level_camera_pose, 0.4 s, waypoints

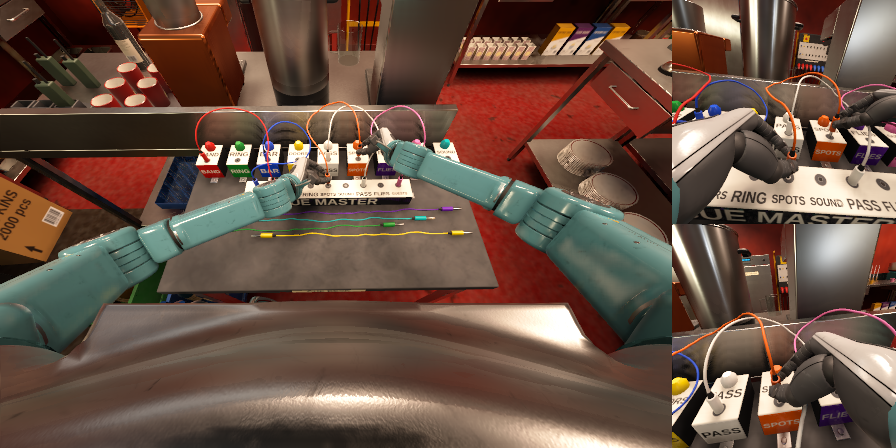R 79 498 527, -65 69 33, 40 -5 91, 2, tips 15 34 125, 16 58 126, 7 44 66. L -31 517 433, 68 67 29, 36 4 -93, 1, tips 15 -36 124, 16 -60 125, 6 -44 65. Base. Head 0 62. Camera 611, 0 88 47, 100 0 0
R520625382435569533540495591002t500500500i500500500m500500500 L492629358568567529536504407001t500500500i500500500m500500500 B500500500 E500500

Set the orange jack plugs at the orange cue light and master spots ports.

R520625382435569532540495591010t499495500i499506499m499500507 L492629358568567529536504407005t500502500i500498500m500501501 E500499
